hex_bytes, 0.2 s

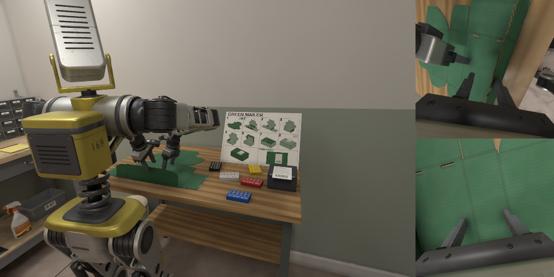R -244 502 1127, -30 95 12, 37 0 93, 79. L -301 435 995, 16 91 38, -34 41 -85, 45. Base. Camera 519, -1 30 95, 100 5 0

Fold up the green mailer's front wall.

80080080080080080045D79B761938800800800973800800800
